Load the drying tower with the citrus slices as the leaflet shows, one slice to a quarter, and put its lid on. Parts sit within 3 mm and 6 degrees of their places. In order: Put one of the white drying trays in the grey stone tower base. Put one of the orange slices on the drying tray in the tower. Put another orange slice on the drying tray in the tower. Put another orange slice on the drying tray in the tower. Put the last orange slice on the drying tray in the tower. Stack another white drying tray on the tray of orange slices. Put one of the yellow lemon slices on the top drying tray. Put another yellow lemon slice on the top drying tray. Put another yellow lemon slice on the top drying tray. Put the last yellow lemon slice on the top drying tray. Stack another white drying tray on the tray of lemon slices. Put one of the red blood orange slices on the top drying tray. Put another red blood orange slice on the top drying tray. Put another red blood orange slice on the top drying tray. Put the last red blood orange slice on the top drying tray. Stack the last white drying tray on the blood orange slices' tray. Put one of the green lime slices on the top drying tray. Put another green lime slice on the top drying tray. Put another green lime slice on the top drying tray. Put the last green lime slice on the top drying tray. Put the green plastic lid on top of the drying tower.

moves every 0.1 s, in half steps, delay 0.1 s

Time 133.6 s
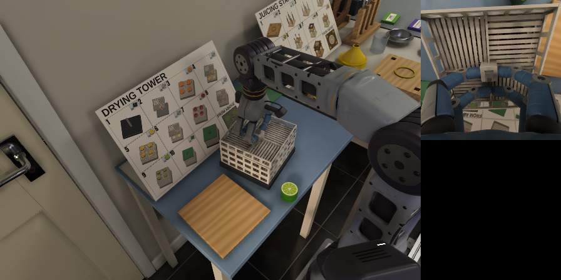C547 R512658401499600499442499418021t518479631i518516631m482508627r482492627e565588322

R500504500t501500500i500499500
Rt500499500i500501500m500501500r500499500
hold
Rt500499499i500501499m500502500r500498500
Rm500502500r500498500
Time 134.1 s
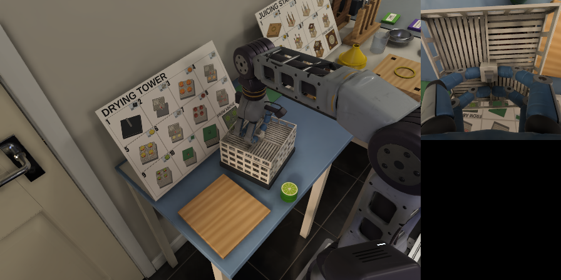C547 R512659401499600499442499418024t518477631i518518631m482509627r482491627e565588322

Rt500495500i500505500m500506501r500494501
Rt500493501i500509500m500513502r500487502
Rt500493500i500510500m500516502r500484502
Rt500496501m500514502r500486502
Rt500499501
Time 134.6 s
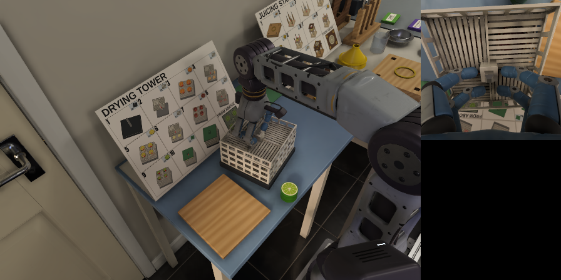C547 R512659401499600499442499418039t518471631i518525631m482520629r482480629e565588322

Rt500501501
Rt500502499
R500492500
R500476498
